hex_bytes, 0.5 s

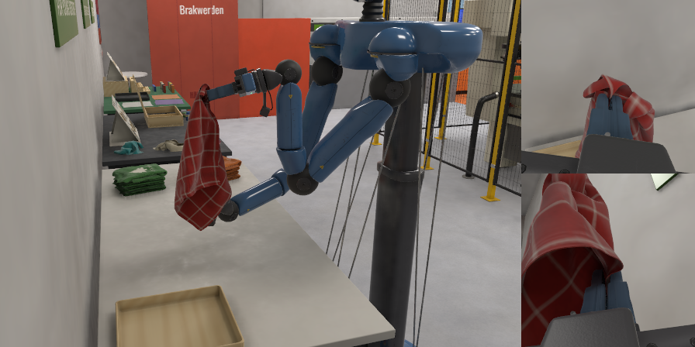R -187 478 1421, -33 -74 -59, -87 0 49, 6. L -137 217 1375, -96 26 -8, -1 25 97, 2. Base. Camera 800, 0 31 95, 100 0 0

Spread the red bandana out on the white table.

8378347E18777B3725EC67EC81F8287F6833722FBC800800800
